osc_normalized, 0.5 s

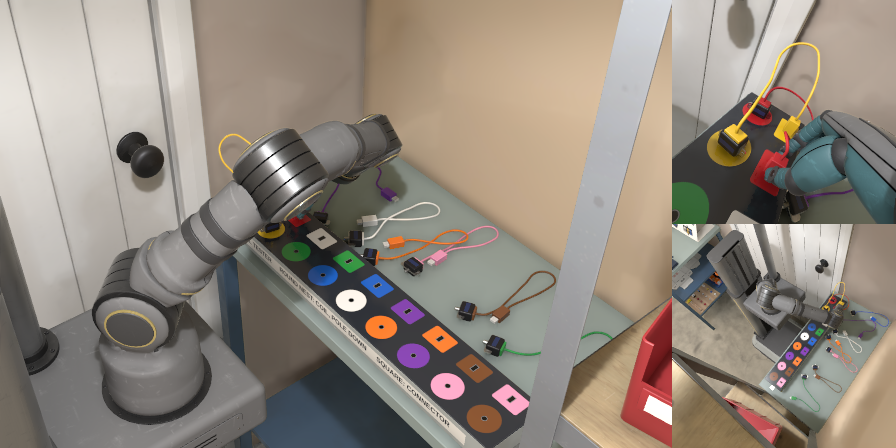R 403 137 915, -28 4 -96, 6 100 3, 1, tips 13 30 104, 13 51 105, 6 38 53. Base. Camera -252 -778 1838, 48 59 -65, 78 -62 1

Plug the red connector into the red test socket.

[0.001, 0.000, 0.014, 0.000, 0.000, 0.000, 0.63, -0.001, -0.076, 0.002, -0.001, 0.079, 0.000, 0.000, -0.003, 0.026, 0.000, 0.000, 0.000]
